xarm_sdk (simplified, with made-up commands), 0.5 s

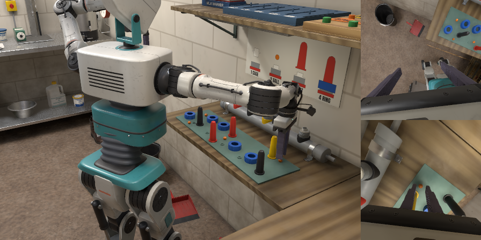R 287 -540 47, 0 0 -100, -100 4 0, 30. L 328 196 325, 0 0 -100, 0 -100 0, 128. Base. Camera -879 -827 718, 76 49 -42, 54 -84 -1
right.set_servo_cartesian([286.7, -539.9, 46.9, 179.9, -0.1, -92.5])
right.set_gripper_position(200)
left.set_servo_cartesian([327.9, 196.3, 324.8, 180.0, 0.0, 0.1])
left.set_gripper_position(850)
base.move(0.0, 0.0, 0.0)

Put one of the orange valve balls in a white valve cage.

right.set_servo_cartesian([287.8, -539.1, 24.3, 179.8, -0.1, -92.4])
left.set_servo_cartesian([327.9, 196.2, 324.8, 180.0, 0.0, 0.1])
base.move(-0.3, 0.0, 0.0)
